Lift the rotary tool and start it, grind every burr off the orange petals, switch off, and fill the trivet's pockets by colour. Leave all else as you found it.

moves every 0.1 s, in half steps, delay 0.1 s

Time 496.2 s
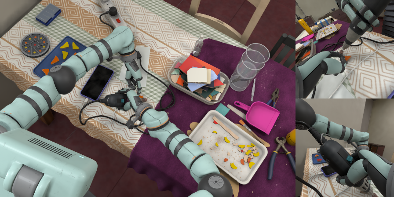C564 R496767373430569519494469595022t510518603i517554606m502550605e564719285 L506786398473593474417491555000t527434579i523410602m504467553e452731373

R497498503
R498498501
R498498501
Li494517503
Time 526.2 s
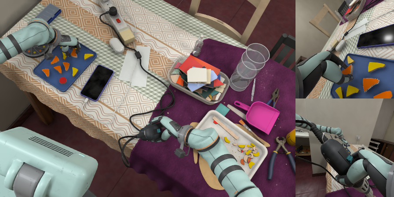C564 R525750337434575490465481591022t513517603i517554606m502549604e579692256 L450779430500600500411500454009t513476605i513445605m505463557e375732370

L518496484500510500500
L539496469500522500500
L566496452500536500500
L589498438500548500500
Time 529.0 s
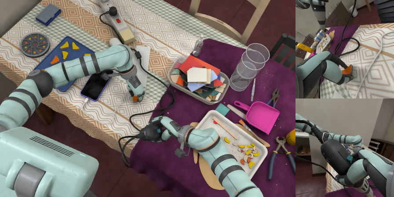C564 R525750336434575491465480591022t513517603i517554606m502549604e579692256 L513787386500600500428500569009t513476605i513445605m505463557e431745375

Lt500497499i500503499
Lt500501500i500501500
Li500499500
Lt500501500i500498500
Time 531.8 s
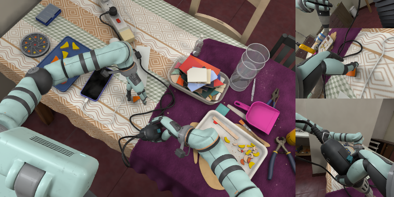C564 R525750336434575491465480591022t513517603i517554606m502549604e579692256 L513782386500600500428500569022t552456595i514403599m503440602e431742376

Lt487474480i504493493
Lt490489493i502498499m501493495
Lt496501504i502505505m500515509
Lt494509511i502512510m501563512
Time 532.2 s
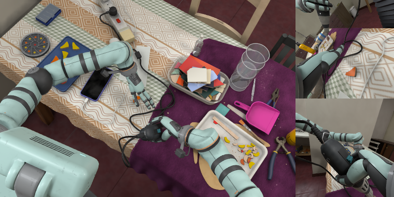C564 R525750336434575491465480591022t513517603i517554606m502549604e579692256 L513782386500600500428500569021t549414563i522383586m504377591e431742376

Lt488515514i502521514m501586480
Lt482516512m501567453
Lt484511506i501511506m501528453
Lt491507503i500506503
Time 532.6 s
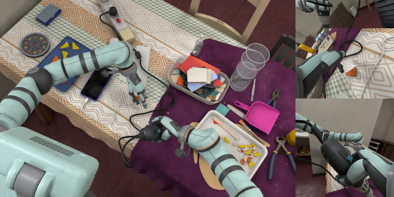C564 R525750336434575491465480591022t513517603i517554606m502549604e579692256 L513782386500600500428500569000t537427578i524402599m504463578e431742376

Lt497502500m500500493
Lt500502500m500500497
L496496501497500503500
L492496506496498508500m500500499
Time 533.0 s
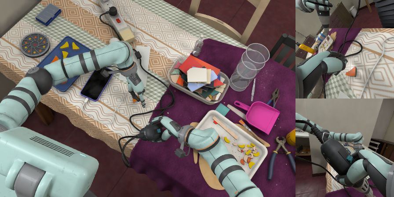C564 R525750336434575491465480591022t513517603i517554606m502549604e579692256 L513782386500600500428500569000t528433580i524408602m505466554e431742376

L489496518493498516500t499501500
L482494531486498527500
R499494498 L477494538483496533500
L477494541483494535500
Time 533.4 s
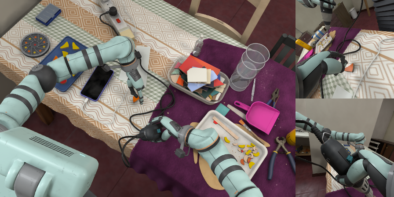C564 R525750336434575491465481591022t513517603i517554606m502549604e579692256 L510782392485598491427494568000t527435580i524408602m505466553e440735377

L480494535486496530500
L484494521491498521500
L487494506495498512500
hold
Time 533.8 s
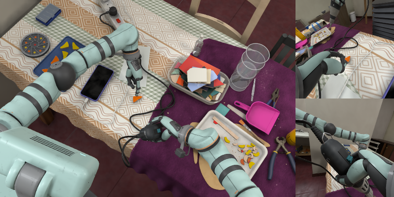C564 R525750337434575490465481591022t513517603i517554606m502549604e579692256 L506782398467593481427488567000t527435580i524408602m505466553e454728373

hold
hold
hold
hold
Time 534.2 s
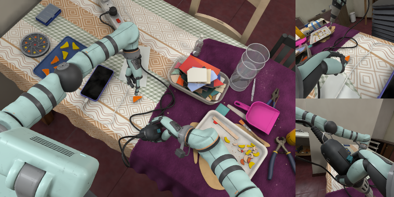C564 R525750336434575491465480591022t513517603i517554606m502549604e579692256 L505781399465592480427487567000t527435580i524408602m505466553e458726371

R494496502500502500500 L495504491
R487498509503504500500 L494512490503502500500
R476500515504508502500 L494514487
R468502522504510502500 L491516489
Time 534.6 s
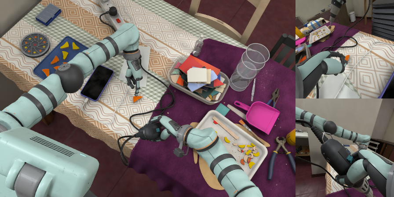C564 R523751338434574493467479592022t513517603i517554606m502549604e579694257 L506784398465592482427486567000t527435580i524408602m505466553e457727371

R465502527504510502500 L492514491
R464504528505510503500 L495510491e529494481
R464506528507512502500 L494508492e521496488
R467504526506512500500 Li497503501
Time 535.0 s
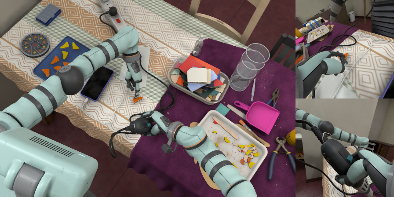C564 R516752344432573499473476593022t513517603i517554606m502549604e578697261 L505786398466592481427487567000t527435580i527405601m505466553e460727369

R479500515
Li496505502
hold
Li495505503
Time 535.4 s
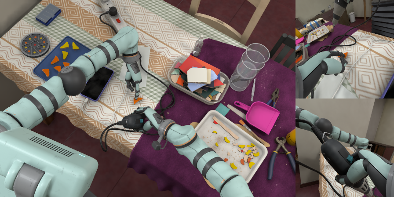C564 R511753348432573504478474594022t513517603i517554606m502549604e577699265 L505787397466592481427488567000t527435580i528403600m505466553e461727369

Li495506503
Li494507503
R498494501 Li493510504
Li493509504
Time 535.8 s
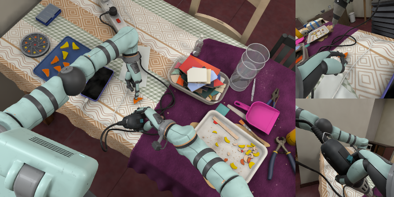C564 R512753347432573504478474594022t513517603i517554606m502549604e577699265 L505786397466592480427488567000t527435580i527404600m505466553e461727369

Li493510504
Li493511504
Li493511503
Li492512503
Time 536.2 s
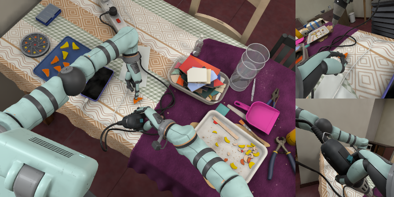C564 R511753348432573504478474594022t513517603i517554606m502549604e577699265 L505786397467592480427488568000t527435580i526405601m505466553e461727369

L493502498e494506502
L493492498i492512504e475512514
L493484498i494511503e466514518
R500494500 L492480496i496509502e473508515
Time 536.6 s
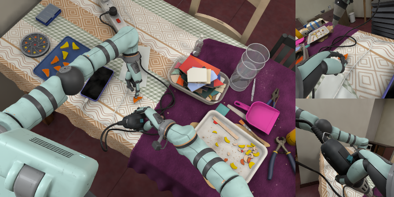C564 R512753348431573504478474594022t513517603i517554606m502549604e577699265 L505785397466592481427487568000t527435580i520412603m505466553e456729372

L495478494i500501500e488500508
Li504494499
Li505492498
Li505493498
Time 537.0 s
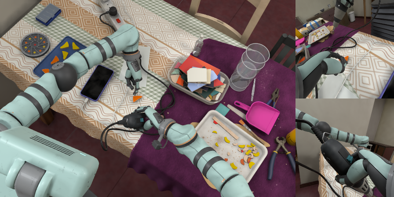C564 R512753348432573504478474594022t513517603i517554606m502549604e577699265 L505783397465592482427486567000t527435580i519415604m505466553e453729373

hold
hold
Li500499500
L495494491
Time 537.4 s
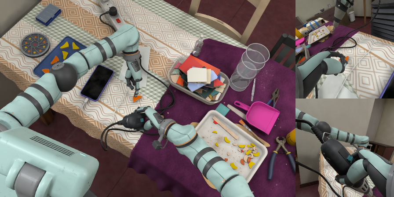C564 R512753348432573504478474594022t513517603i517554606m502549604e577699265 L505783397465592482427486567000t527435580i524408602m505466553e453729373

hold
hold
hold
L493496495500494500500
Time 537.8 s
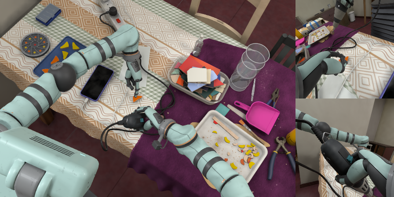C564 R512753348432573504478474594022t513517603i517554606m502549604e577699265 L505782397465592482427486567000t527435580i524408602m505466553e452729374

L492496494500488500500
L486496493501480502500
L485498492501474502500
L488498495502476499500
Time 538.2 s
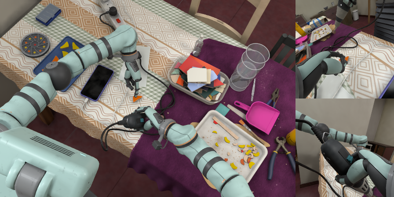C564 R512753348431573504478474594022t513517603i517554606m502549604e577699265 L504782396466592479422485560000t527435580i524408602m505466553e446732376

L490496495500484500500
L495496494500492500500
hold
hold
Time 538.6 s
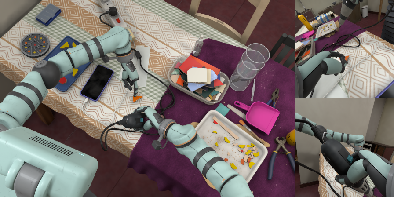C564 R512753348432573504478474594022t513517603i517554606m502549604e577699265 L502783396469592476415484550000t527435580i524408602m505466553e438734378

hold
hold
L499496498
L500496500
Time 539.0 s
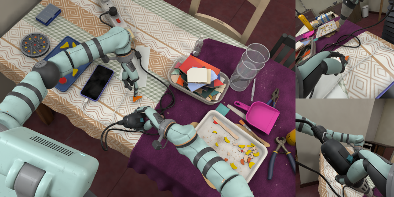C564 R512753348432573504478474594022t513517603i517554606m502549604e577699265 L502783396469592476415484550000t527435580i524408602m505466553e438734378

hold
hold
hold
hold
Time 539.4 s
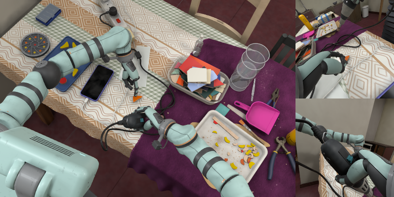C564 R512753348432573504478474594022t513517603i517554606m502549604e577699265 L503783396469592476415484550000t527435580i524408602m505466553e439734378

hold
hold
R494496502501502502500 L499504498
R487498506503504500500 L500512497497500500500
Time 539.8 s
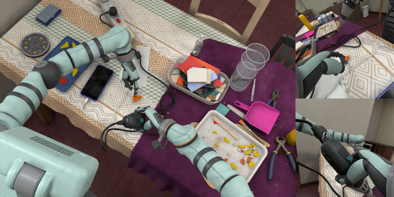C564 R512753348431573505478474594022t513517603i517554606m502549604e577700265 L503783396469592476415484550000t527435580i524408602m505466553e439734378

R478500514503508500500 L500514497
R470500520504510502500 L500512497499500498500
R465500524505510503500 L499510498
R464502525507510502500 L496512498
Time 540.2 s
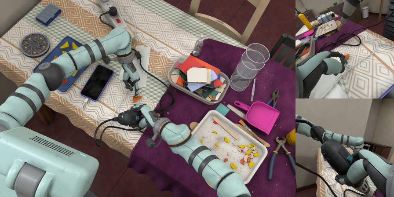C564 R507754351431572509483472594022t513517603i517554606m502549604e576702268 L503786396470592474415486550000t527435580i525407602m505466553e441735377

R462504527507512502500 L497514497
R464502528505512503500 L496516495
R467504526504510502500 L498514494i496504502
R470502523504510502500 Li496505502
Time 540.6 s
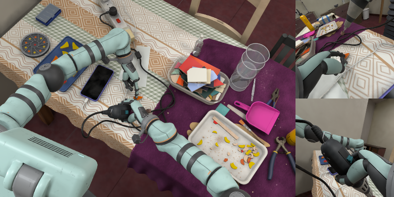C564 R499756358430569518492467594022t513517603i517554606m502549604e573709274 L503787397472592473414489550000t527435580i528404600m505466553e442735376

R477502517
R486504512503504500500 Li495506503
R491504508 Li494507503
R492504506
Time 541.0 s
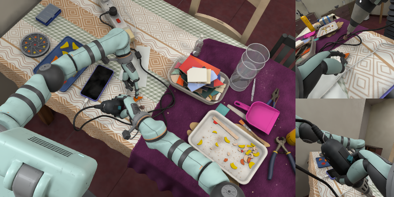C564 R494757363431568523497465594022t513517603i517554606m502549604e570714278 L503787397473592472414489550000t527435580i528405600m505466553e442736376

R494504505 Li493508503
R495504507 Li493509503
R495502507
R495502507 Li492509503
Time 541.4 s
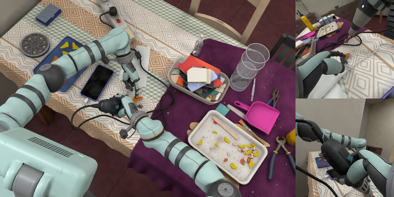C564 R492760364431568524497465594022t513517603i517554606m502549604e568716280 L504787396473592472414490550000t527435580i528405601m505466553e442736376

R494504505
R492504506 Li492509503
R494504508 Li491510503
R495504507
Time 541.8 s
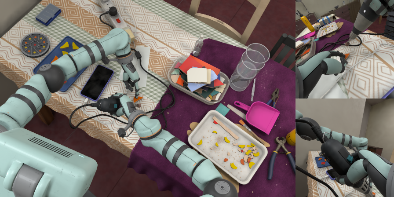C564 R490761366431568524497465593022t513517603i517554606m502549604e567718281 L504787396473592472414490550000t527435580i527406601m505466553e442736376

R495504507 Li491510504
R495504507 Li490510504
R495502504
R497500503 Li490512504
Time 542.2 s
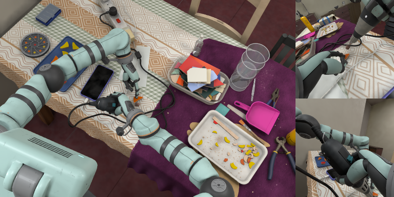C564 R489763368431568524497465593022t513517603i517554606m502549604e565720283 L504787396473592472414490550000t527435580i526406601m505466553e442736376

Li490512504
Li490512504
Li490512503
Li489511503
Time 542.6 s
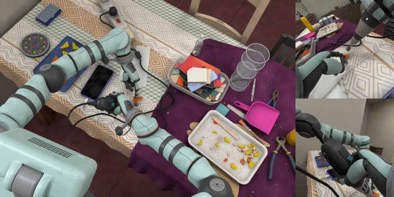C564 R489764368431568524497465593022t513517603i517554606m502549604e565720283 L504786396473592472414490551000t527435580i526406602m505466553e442736376

hold
Li489513503
R503496500
hold
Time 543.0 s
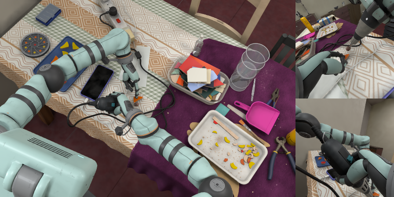C564 R489764368431568524497465593022t513517603i517554606m502549604e565720283 L504786396473592472414490551000t527435580i525406602m505466553e442736376

R503496500 Li490513503
Li490513503
hold
Li490514504
